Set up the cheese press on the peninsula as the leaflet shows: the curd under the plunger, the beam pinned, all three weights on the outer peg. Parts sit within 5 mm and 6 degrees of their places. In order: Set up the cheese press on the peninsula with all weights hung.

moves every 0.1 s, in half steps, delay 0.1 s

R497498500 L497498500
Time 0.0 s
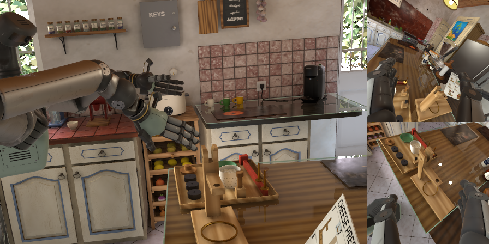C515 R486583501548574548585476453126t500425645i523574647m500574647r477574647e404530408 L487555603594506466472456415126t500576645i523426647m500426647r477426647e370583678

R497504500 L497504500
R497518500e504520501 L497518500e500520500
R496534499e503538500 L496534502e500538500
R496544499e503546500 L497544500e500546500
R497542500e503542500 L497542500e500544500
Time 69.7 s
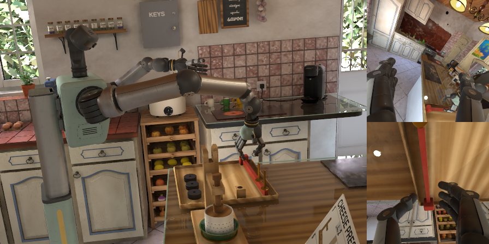C515 R564645632498597524400500492044t500469645i523530647m500530646r477530647e498554580 L523555732598506483487456411126t500576645i523426647m500426647r477426647e394587779

R502538507r500499500
R502544507t500508498i500496499m500496499r500497499
R501544506t500503500i500497500m500497500r500497500
R500538503t500503500i500498500m500499500r500499500
R497532500t500509498i500495499m500496499r500495499
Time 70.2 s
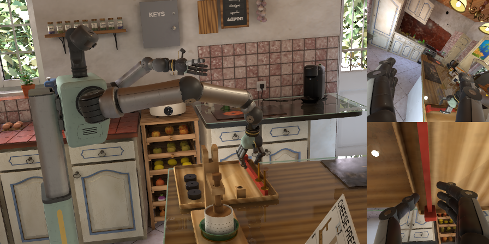C515 R565656634498597524400500492036t500473645i523526647m500527646r477527646e499561584 L523556732598506483487456411126t500576645i523426647m500426647r477426647e394587779

R496530499t500502500i500498500m500498500r500498500
R497524500t500501500m500499500r500499500
R497520500t500504499i500497500m500498500r500498500
R497512500t500499501i500499501m500500501r500500501
Ri500499500
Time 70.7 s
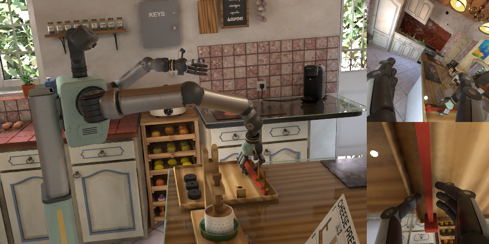C515 R565663634498597524400500492029t500478644i523523646m500525646r477524646e500565585 L523555732598506483487456411126t500576645i523426647m500426647r477426647e394587779

R497500497t500497501m500498500r500499500
Rt500501500i500499500m500498500r500498500
Rt500505500i500496500m500495500r500495500
Rt500505500m500495500r500495500
Rt500504500i500496500m500495500r500495500
Rt500504500i500496500m500495500r500495500
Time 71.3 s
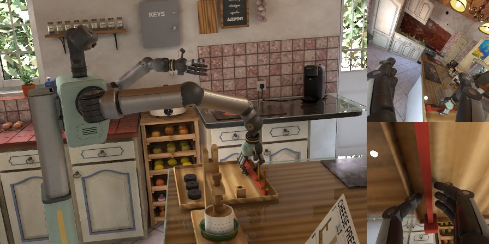C515 R565663634498597524400500492022t500480645i523520646m500520647r477520647e500565586 L523555732598506483487456411126t500576645i523426647m500426647r477426647e394587779

Rt500504500i500496500m500495500r500495500
Rt500504500i500496500m500495500r500495500
Rt500504500i500496500m500495500r500495500
Rt500504500i500496500m500495500r500495500
Rt500499500i500496500m500499500r500499500
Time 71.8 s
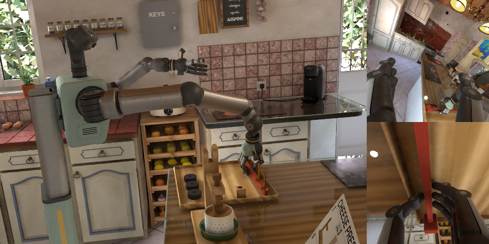C515 R564663634498597524400500492011t500485645i523516646m500514647r477514647e500565586 L523555732598506483487456411126t500576645i523426647m500426647r477426647e394587779

Rt500499500i500496500
Ri500496500m500500499
Rt500501499i500501500m500498499r500498499
Rt500510496i500496499m500494498r500494498
Rt500519492i500492497m500490497r500489496
Rt500524488i500488495m500487495r500486494
R497496497t500522489m500487495
R497480497
R498458499501500498500t500516492i500491497m500490496r500490496
